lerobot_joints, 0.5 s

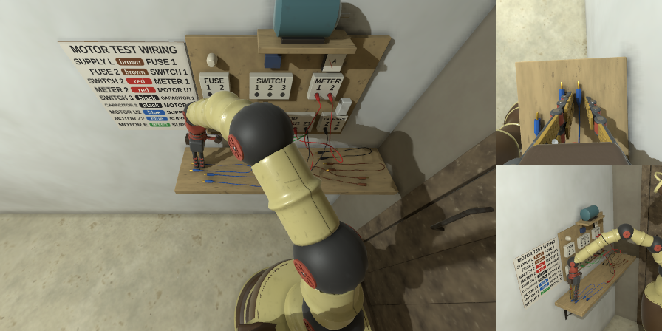R joints -31 26 25 74 9 51 -61, 601 387 23, 1 14 -99, 100 -5 0, 25. Torso joints 120. Base. Camera 50 192 742, 59 -3 -81, -4 -100 0
{"j1.pos": -31.4, "j2.pos": 25.9, "j3.pos": 25.1, "j4.pos": 73.5, "j5.pos": 8.5, "j6.pos": 51.0, "j7.pos": -61.0, "grip.pos": 19, "t1.pos": 120.3, "forward.pos": 0.0, "left.pos": 0.0, "turn_left.pos": 0.0}

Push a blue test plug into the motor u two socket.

{"j1.pos": -31.4, "j2.pos": 26.1, "j3.pos": 25.2, "j4.pos": 73.5, "j5.pos": 8.5, "j6.pos": 50.7, "j7.pos": -61.1, "grip.pos": 0, "t1.pos": 120.1, "forward.pos": 0.0, "left.pos": 0.0, "turn_left.pos": 0.0}
